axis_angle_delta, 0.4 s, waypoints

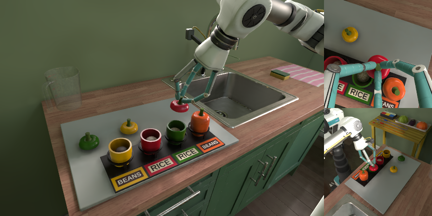R 481 -26 156, 40 15 -90, -9 -97 -21, 8, tips 0 -10 199, 9 5 199, -9 5 199. Camera 54 297 444, 73 -43 -53, -48 -88 6

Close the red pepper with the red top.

position: -3.8 10.8 -0.5; rotation: -0.07 0.27 0.96 9.2; gripper: 0.0; thumb: 0.0 0.5 -0.2; index: -0.8 -0.5 -0.3; middle: 0.8 -0.4 -0.3
